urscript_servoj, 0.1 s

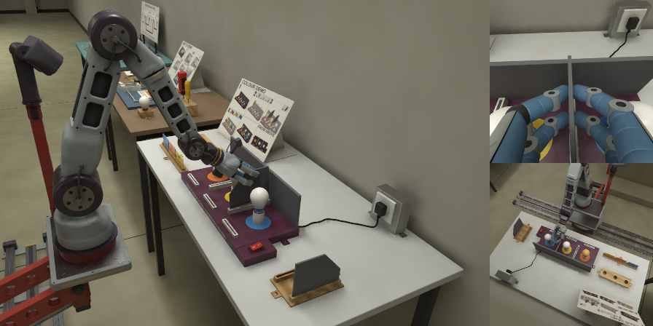R joints 3 14 141 -2 -29 91, 830 -20 155, 80 -2 -60, -2 -100 1, 0, tips 19 -7 146, 18 7 146, -18 8 146, -18 -7 146. Torso joints 371. Camera 277 -1055 807, 40 79 -46, 90 -44 2
servoj([0.0441, 0.2479, 2.4693, -0.0327, -0.5007, 1.5809])
rq_move(255)
set_thumb([0.019, -0.007, 0.146])
set_index([0.018, 0.007, 0.146])
set_middle([-0.018, 0.008, 0.146])
set_ring([-0.018, -0.007, 0.146])
set_torso([0.371])

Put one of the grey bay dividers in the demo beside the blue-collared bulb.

servoj([0.0416, 0.2464, 2.4885, -0.0277, -0.5188, 1.5774])
set_thumb([0.018, 0.012, 0.134])
set_index([0.018, -0.023, 0.127])
set_middle([-0.018, -0.022, 0.127])
set_ring([-0.018, 0.023, 0.127])
